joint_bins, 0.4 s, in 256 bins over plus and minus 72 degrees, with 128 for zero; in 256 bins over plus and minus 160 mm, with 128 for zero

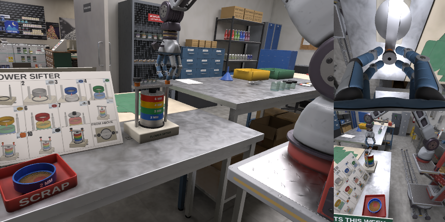R joints 1 37 86 0 57 -9, 870 -9 255, 0 0 -100, 99 14 0, 26, tips 19 -21 147, 18 21 147, -18 21 147, -18 -21 147. Torso joints 482. Base. Camera 115 541 382, 77 -57 -29, -58 -81 6

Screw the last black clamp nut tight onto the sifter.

128 128 128 128 128 36 53 128 128 128 128 128 128 128 128 128 128 128 128 128 128 128 128
